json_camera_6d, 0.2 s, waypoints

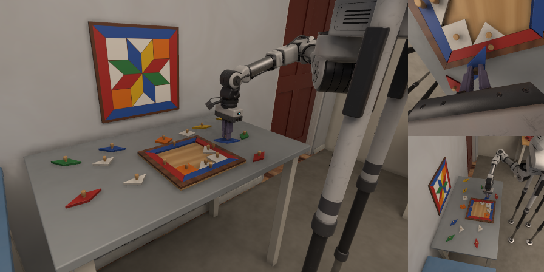R 92 -3 974, -3 92 38, -61 -32 73, 12. Base. Camera 449, 3 -92 -38
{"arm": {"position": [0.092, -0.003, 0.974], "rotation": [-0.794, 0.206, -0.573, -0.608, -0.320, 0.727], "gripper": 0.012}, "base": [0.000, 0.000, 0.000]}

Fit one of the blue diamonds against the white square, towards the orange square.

{"arm": {"position": [0.040, 0.014, 0.933], "rotation": [-0.936, 0.094, -0.340, -0.350, -0.369, 0.861], "gripper": 0.000}, "base": [0.000, 0.000, 0.000]}
